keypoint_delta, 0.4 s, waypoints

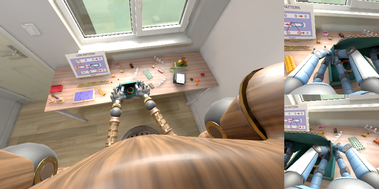R -36 822 504, -35 31 88, 70 71 3, 2, tips 0 -10 179, 14 1 179, 4 12 180, -9 1 178. L -211 823 465, -5 32 95, 65 -71 28, 7, tips 0 16 175, 11 1 179, 2 -11 179, -9 3 179. Base. Camera 1711, 0 90 43, 100 0 0

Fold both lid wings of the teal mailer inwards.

R500499500504503500497496499t500515489i478494486m496481488r519501486 L500500501497505497506495501t500496498i478500484m498522485r523493484
